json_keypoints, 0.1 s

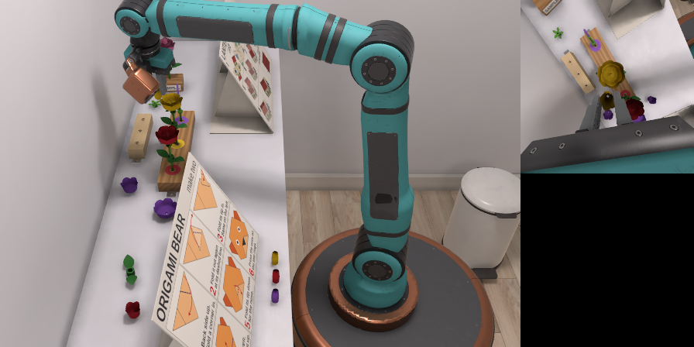R 673 -159 243, -4 -16 -99, -97 23 0, 22. Base. Camera 297 1019 1048, 7 -74 -67, -100 -10 0
{"arm": {"points": [677.6, -139.5, 361.0, 693.5, -163.6, 242.6, 652.3, -153.6, 242.6]}, "base": [0.0, 0.0, 0.000]}

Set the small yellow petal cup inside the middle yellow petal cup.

{"arm": {"points": [674.8, -149.7, 361.5, 689.9, -174.4, 243.3, 649.9, -164.7, 243.3]}, "base": [0.0, 0.1, 0.000]}
